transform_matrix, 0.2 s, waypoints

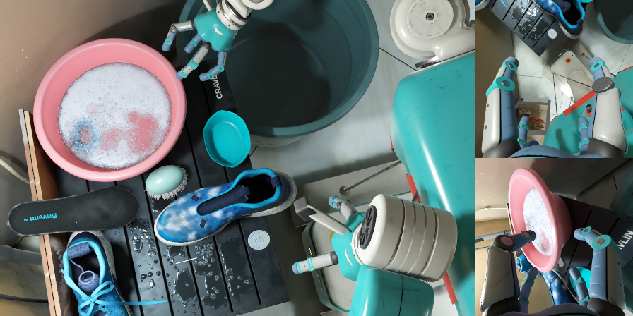R 435 -450 550, 73 16 -66, -61 59 -52, 79, tips 0 -44 123, 48 0 123, 0 48 123, -48 0 123. L 290 -6 773, 0 0 -100, 0 -100 0, 126, tips 0 73 123, 73 0 123, 0 -73 123, -73 0 123. Camera 453 -2 1432, -7 -25 -97, -97 25 1
right matrix: -0.307 -0.611 0.730 0.435 -0.788 0.593 0.165 -0.450 -0.533 -0.525 -0.664 0.550; gripper: 0.079; thumb: 0.000 -0.044 0.123; index: 0.048 0.000 0.123; middle: 0.000 0.048 0.123; ring: -0.048 0.000 0.123
left matrix: 1.000 0.001 -0.002 0.290 0.001 -1.000 0.001 -0.006 -0.002 -0.001 -1.000 0.773; gripper: 0.126; thumb: 0.000 0.073 0.123; index: 0.073 0.000 0.123; middle: 0.000 -0.073 0.123; ring: -0.073 0.000 0.123

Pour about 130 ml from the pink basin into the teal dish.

right matrix: -0.308 -0.610 0.730 0.458 -0.788 0.593 0.163 -0.446 -0.533 -0.525 -0.664 0.526; gripper: 0.067; thumb: 0.000 -0.043 0.123; index: 0.036 0.000 0.123; middle: 0.000 0.036 0.123; ring: -0.036 0.000 0.123
left matrix: 1.000 0.001 -0.001 0.290 0.001 -1.000 0.001 -0.006 -0.001 -0.001 -1.000 0.773
